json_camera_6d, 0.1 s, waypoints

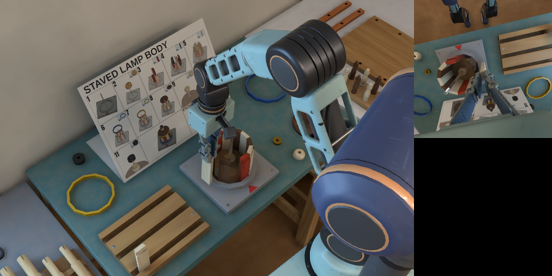R 6 38 1329, -3 62 78, -71 54 -46, 9. Base. Camera 2028, 1 -62 -78
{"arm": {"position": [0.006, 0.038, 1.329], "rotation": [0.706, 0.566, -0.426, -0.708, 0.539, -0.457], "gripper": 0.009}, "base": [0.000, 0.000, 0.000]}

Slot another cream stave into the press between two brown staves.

{"arm": {"position": [0.012, 0.034, 1.333], "rotation": [0.671, 0.589, -0.450, -0.741, 0.514, -0.432], "gripper": 0.000}, "base": [0.000, 0.000, 0.000]}
